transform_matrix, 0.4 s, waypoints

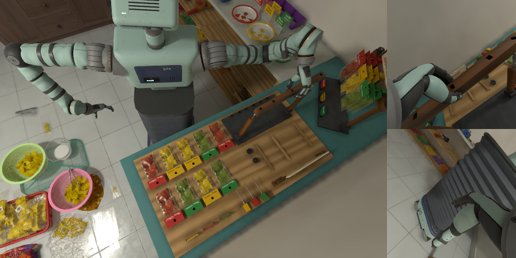R 62 -378 712, 1 0 -100, -50 87 -1, 81, tips 13 -10 103, 18 89 104, 3 90 105. L 237 533 1115, 9 -19 -98, -91 -42 0, 20, tips 13 -22 105, 17 -55 105, 3 -55 105. Base. Camera 655 73 1749, -40 7 -91, 8 100 4
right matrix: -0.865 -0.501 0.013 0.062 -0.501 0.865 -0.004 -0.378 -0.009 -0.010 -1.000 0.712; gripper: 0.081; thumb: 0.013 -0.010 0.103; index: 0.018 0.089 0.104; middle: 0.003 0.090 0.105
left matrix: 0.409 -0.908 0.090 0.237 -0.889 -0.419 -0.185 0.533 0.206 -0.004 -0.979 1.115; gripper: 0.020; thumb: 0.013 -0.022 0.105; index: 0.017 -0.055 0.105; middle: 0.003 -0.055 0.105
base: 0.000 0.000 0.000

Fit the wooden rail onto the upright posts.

right matrix: -0.865 -0.501 0.012 0.063 -0.501 0.865 -0.004 -0.378 -0.008 -0.009 -1.000 0.712
left matrix: 0.371 -0.926 0.066 0.236 -0.904 -0.376 -0.205 0.534 0.214 0.016 -0.977 1.108; gripper: 0.005; thumb: 0.014 -0.032 0.102; index: 0.017 -0.049 0.103; middle: 0.003 -0.051 0.105
